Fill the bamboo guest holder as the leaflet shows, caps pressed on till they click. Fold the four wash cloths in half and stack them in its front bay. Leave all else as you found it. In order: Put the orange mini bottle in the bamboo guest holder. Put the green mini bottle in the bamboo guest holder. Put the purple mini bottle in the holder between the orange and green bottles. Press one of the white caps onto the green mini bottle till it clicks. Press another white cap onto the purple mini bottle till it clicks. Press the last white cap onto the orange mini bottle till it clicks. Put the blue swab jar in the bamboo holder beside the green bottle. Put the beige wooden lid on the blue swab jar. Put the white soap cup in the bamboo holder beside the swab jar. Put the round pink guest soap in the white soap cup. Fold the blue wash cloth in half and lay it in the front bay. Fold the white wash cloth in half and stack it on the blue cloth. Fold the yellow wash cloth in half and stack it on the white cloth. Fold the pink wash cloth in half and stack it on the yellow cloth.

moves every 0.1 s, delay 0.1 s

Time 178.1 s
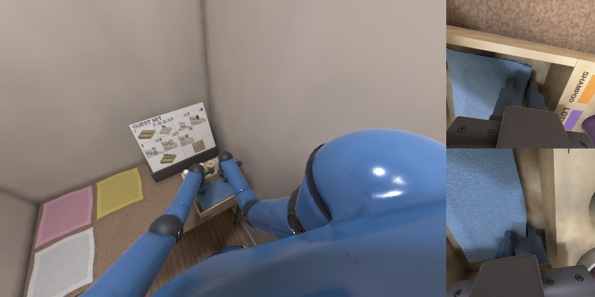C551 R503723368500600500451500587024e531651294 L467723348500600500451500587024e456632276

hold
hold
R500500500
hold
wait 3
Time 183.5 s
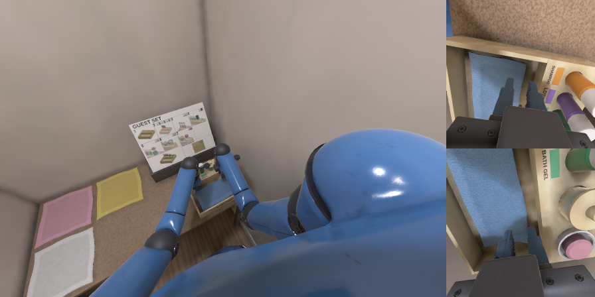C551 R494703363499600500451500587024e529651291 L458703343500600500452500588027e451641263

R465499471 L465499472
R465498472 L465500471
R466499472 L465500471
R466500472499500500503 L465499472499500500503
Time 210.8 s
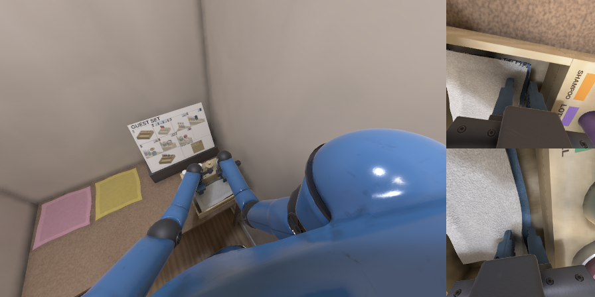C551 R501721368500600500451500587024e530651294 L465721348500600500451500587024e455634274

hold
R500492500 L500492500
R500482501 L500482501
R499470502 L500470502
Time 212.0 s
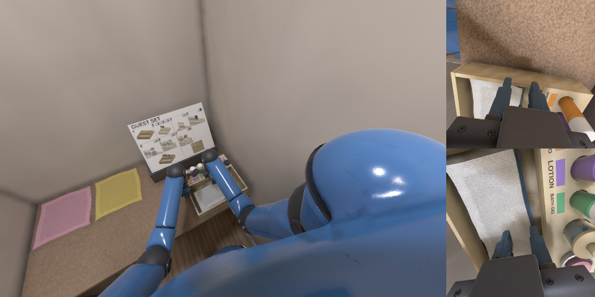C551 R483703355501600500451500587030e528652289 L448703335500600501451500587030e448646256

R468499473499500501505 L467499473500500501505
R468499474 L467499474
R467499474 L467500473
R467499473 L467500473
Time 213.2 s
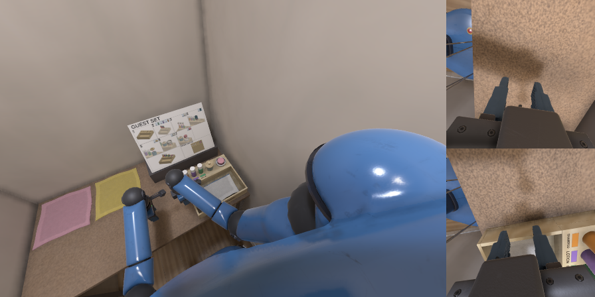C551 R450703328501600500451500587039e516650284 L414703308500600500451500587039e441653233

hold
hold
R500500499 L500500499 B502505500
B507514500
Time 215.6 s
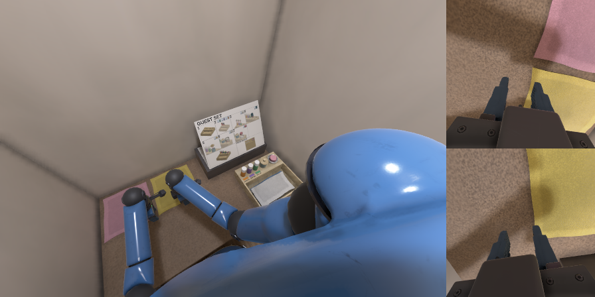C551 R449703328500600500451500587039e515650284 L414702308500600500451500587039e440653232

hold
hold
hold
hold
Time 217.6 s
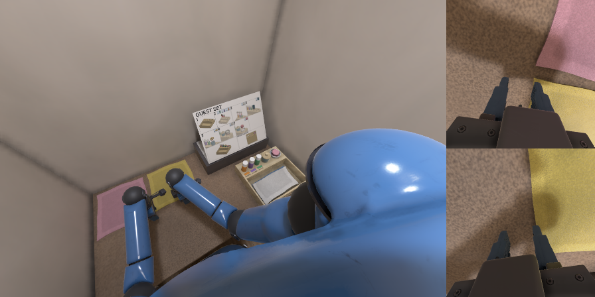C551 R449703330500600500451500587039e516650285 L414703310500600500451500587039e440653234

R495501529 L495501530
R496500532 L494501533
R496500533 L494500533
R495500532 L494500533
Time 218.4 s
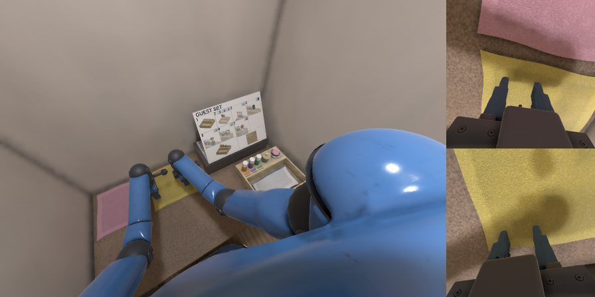C551 R445704359500600500452500588039e503639304 L408704339500600500451500587039e432641263

R492507522 L492507523
R493507516 L493507516
R495505509 L495505510501501500500
R497502504 L497502504
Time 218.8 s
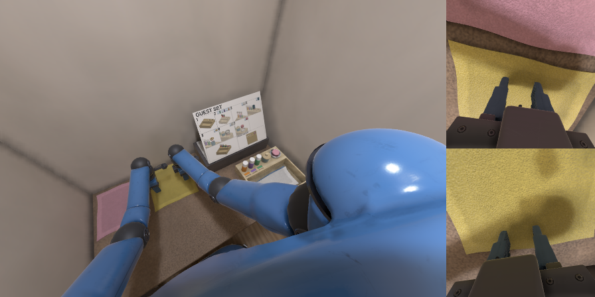C551 R442707366500600500452500588039e499633310 L406707346500600500451500587039e430635270

hold
L500499499500500500500
hold
L500501500
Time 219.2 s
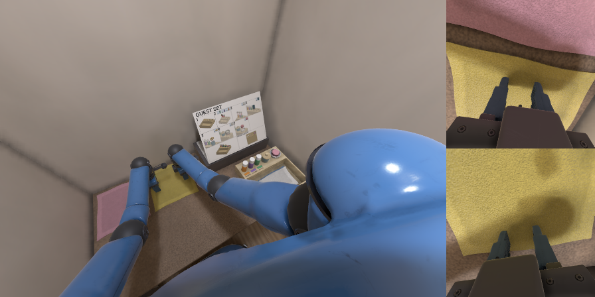C551 R442707367500600500452500588039e497632311 L405707347500600500452500588039e429633272

R500505499 L501505500
R500509499500500499500 L501509500
R500509499 L500509500
R500506499 L500507501
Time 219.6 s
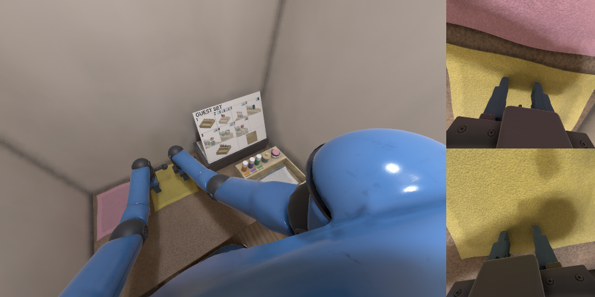C551 R442710366500600500452500588039e497631312 L405710347500600500452500588039e429633273

R500503500
R500501500
L500500499
hold
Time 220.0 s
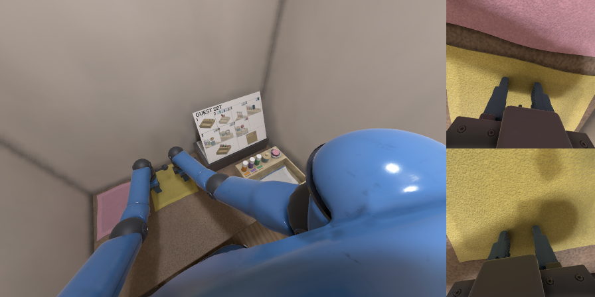C551 R442711366501600500452500588039e496631312 L405711347500600500452500588039e429632274

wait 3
R501502500 L500502500
R501503500 L500503500
R500503500 L500504499
hold
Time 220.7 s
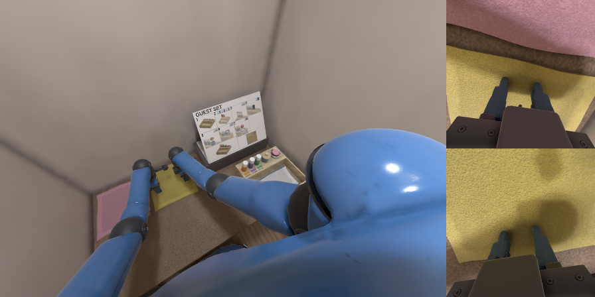C551 R442712366500600500452500588039e496630312 L405711348500600500452500588039e428632274

L500503499
hold
R501504500 L500504499
R501504500500500500496 L500504499499500500496
R501503500
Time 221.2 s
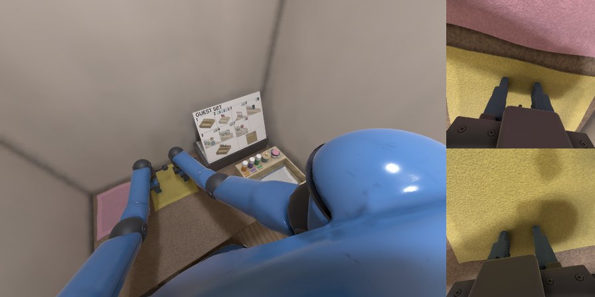C551 R442712367500600500452500588039e496630313 L405712348500600500452500588039e428631275

hold
hold
hold
R500504500
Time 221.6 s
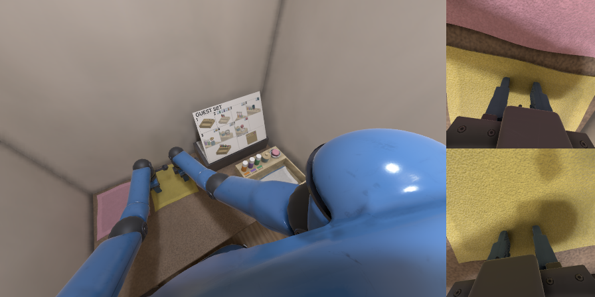C551 R442712367500600500452500588039e496630313 L405712348500600500452500588036e428631275

R500504500500500500497
hold
R501504499500500500497 L500503500500500500494
hold
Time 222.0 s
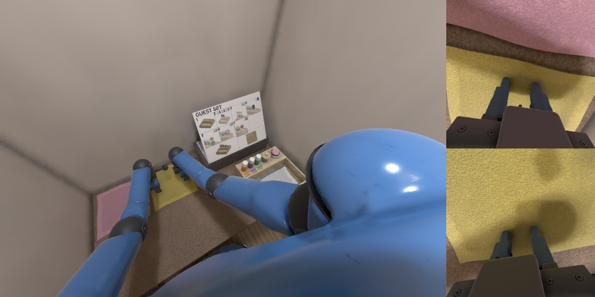C551 R441712367500600500452499588033e496630313 L405712348500600500452500588036e428631275

R501503500499500499497 L500504499
hold
R500504500
R500500501 L500501501
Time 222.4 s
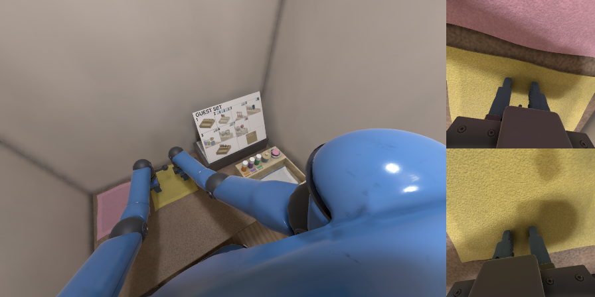C551 R442712367500600500452500588028e496630313 L405712348500600500452500588031e428632274

hold
hold
R500501500500500500503
hold
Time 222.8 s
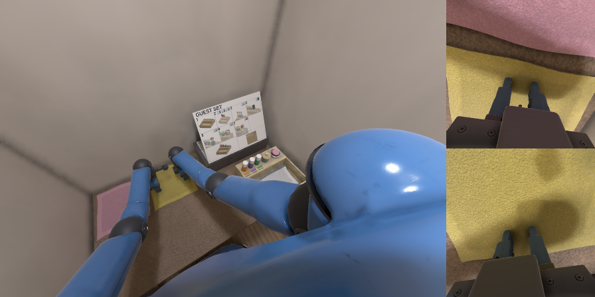C551 R442711367500600500452500588028e496630313 L405711348500600500452500588030e428632274

L500501500500500500497
R500502500 L500502500500500500496
R500503500500500500497 L500503500500500500509
hold
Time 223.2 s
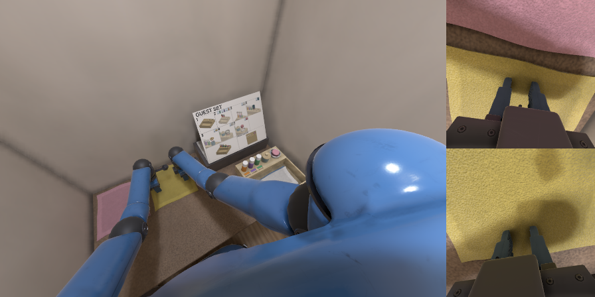C551 R442712367500600500452500588031e496630313 L405712348500600500452500588030e428631274

R500503500 L500503501
hold
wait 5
R500504500
R500503500500500500496 L500503501501500500495
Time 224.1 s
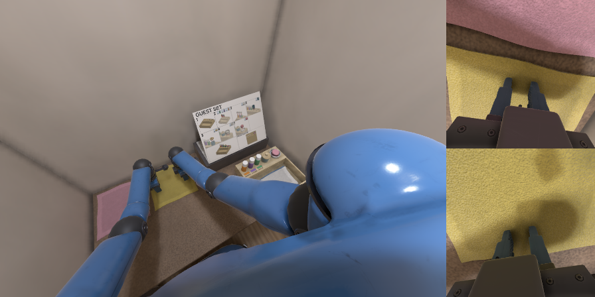C551 R442712367500600500452500588028e496630313 L405712348500600500452500588029e428631275

hold
R500504500500500500496 L500503500500500500500
R500504500500500500497
R500503500
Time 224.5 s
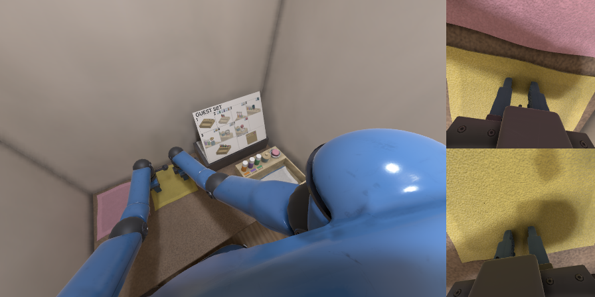C551 R441712367500600500452500588023e496630313 L405712348499600500452499588024e428632274

hold
R500504500499500500496 L499504501500500500494
hold
L500503501
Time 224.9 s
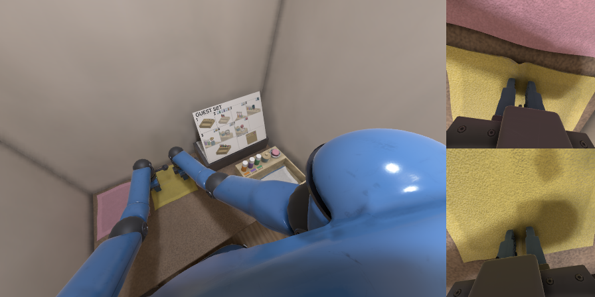C551 R441712367500600500452500588019e495630313 L405712348499600500452500588019e428632275

hold
R500503500500500500494 L499503500500500500495
R500504500
hold
hold
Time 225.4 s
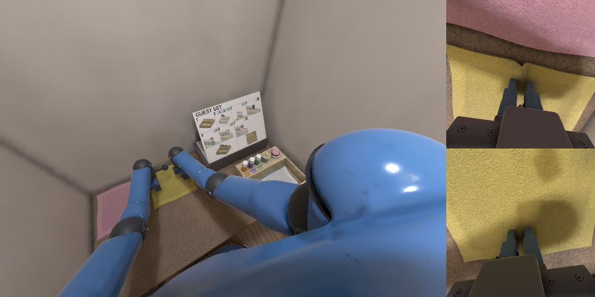C551 R441712367500600500452500588014e495630313 L405711348499600500452499588015e428632275

R500504500500500499493 L499504501500500500492
R500503500500500499493 L499504501500500500492
R501504500 L499504499
hold
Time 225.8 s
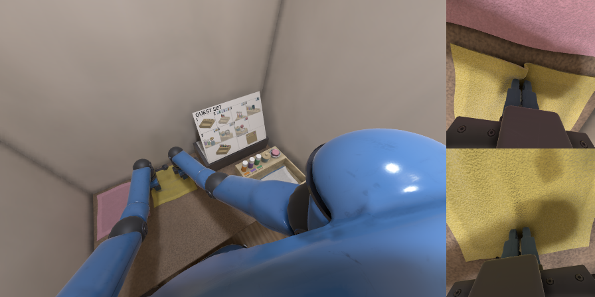C551 R441712367500600500452500588009e495630313 L405711348500600501452499588007e428631275

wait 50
L499502499
L499500499499500500533
L499499499
L500496500
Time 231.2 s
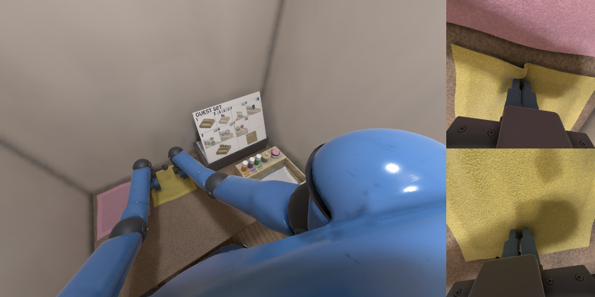C551 R441712367500600500452500588009e495630313 L405711348500600500452500588006e428632274

L500491500
L500487501
L499487501
L499489501
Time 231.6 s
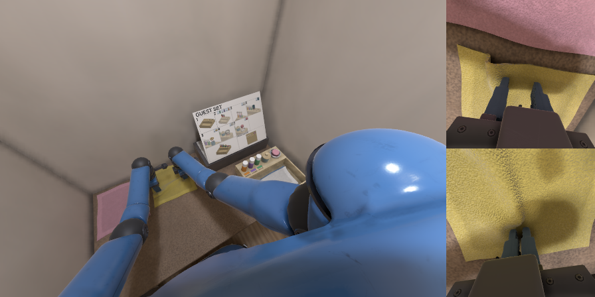C551 R441712367500600500452500588008e496630313 L405707348499600500452500588040e429633273

L500494500
hold
L500500501
hold
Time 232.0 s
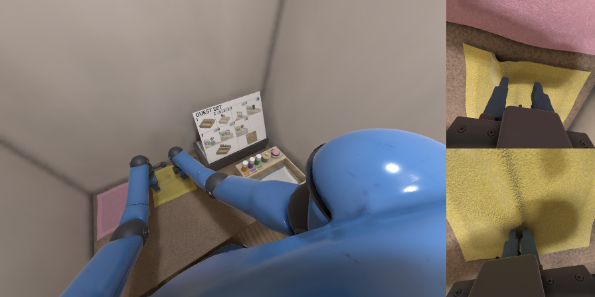C551 R441712367500600500452500588008e496630313 L405704348499600500452500588040e429633272

hold
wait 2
L499501501
hold
hold
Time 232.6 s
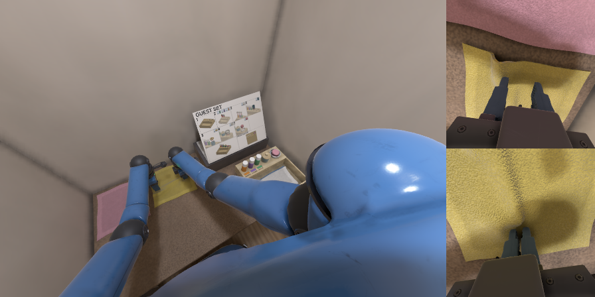C551 R441712367500600500452500588008e496630313 L405704348500600500452500588040e429633273

L500500501
hold
L501500499500500500496
L503500494
L507501488500500500485
L510501483
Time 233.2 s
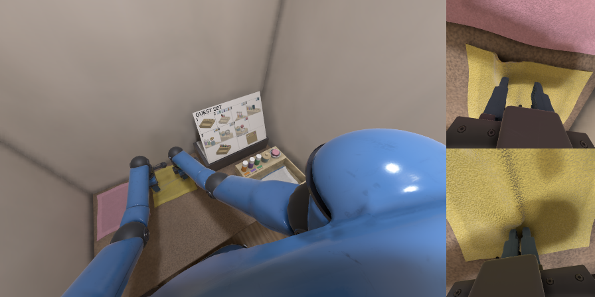C551 R441712367500600500452500588008e496630313 L406704346499600500452500588034e429634271

L511500480500500499487
L511500479
L511502480500500500493
L511505481
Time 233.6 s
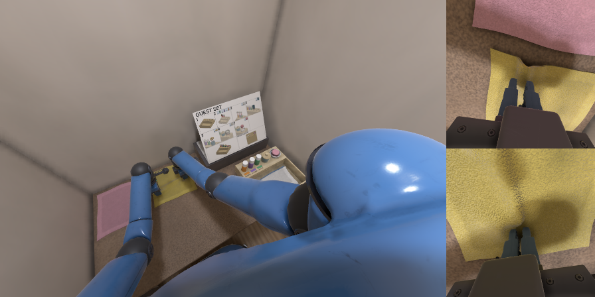C551 R441712367500600500452500588008e496630313 L411704337500600501452499588007e433642261

L509509484499500500495
L506514489
L503515495
L501512498
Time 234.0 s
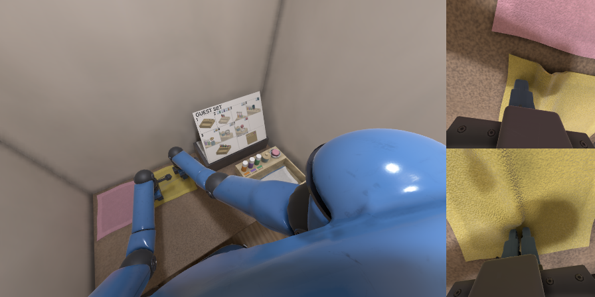C551 R441712367500600500452500588008e495630313 L414709331500600500452500588000e436646254

L500507500
hold
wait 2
L500501501
hold
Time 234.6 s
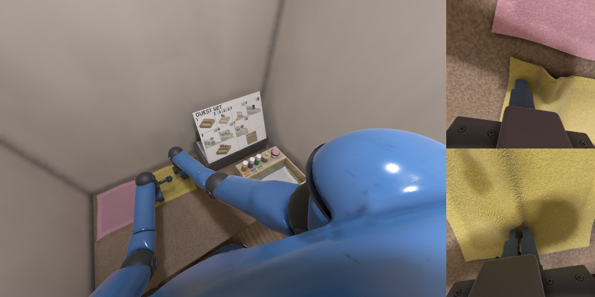C551 R441712367500600500452500588008e496630313 L415711330500600500452500588000e436646254

L500501501
L500502501
L500502500
L501502498
L502502496
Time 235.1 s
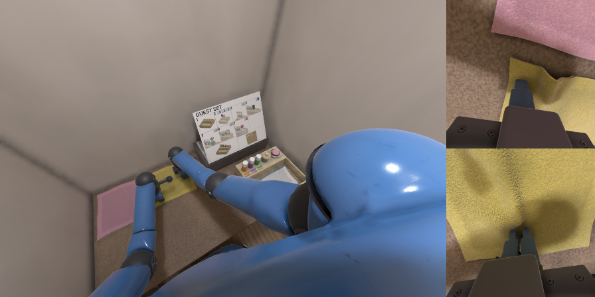C551 R441712367500600500452500588008e496630313 L415711330500600500452500588000e436647253

L503502494
L504502493
L504502493
L504502493
